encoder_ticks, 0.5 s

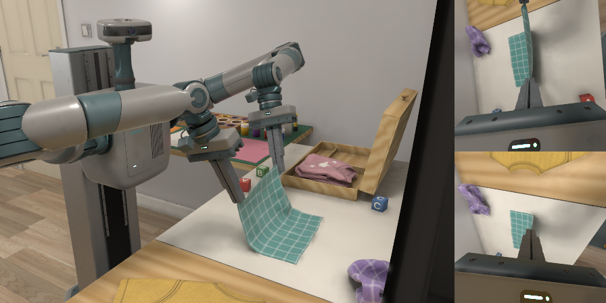R joints 119 50 -100 121 -80 70 -18, 561 -172 141, 30 27 -92, -95 4 -30, 1. L joints 117 33 -98 118 -84 68 -4, 567 47 137, 30 -27 -91, -95 -5 -30, 2. Torso joints 466. Base. Camera 980 -897 549, -49 80 -33, 85 52 -1
3399,2617,911,3428,1143,2846,1838,1,3380,2425,928,3386,1097,2819,2002,2,466,0,0,2048

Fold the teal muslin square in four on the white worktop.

3374,2646,904,3516,1135,2835,1894,0,3363,2433,910,3470,1086,2798,2071,0,466,0,0,2048
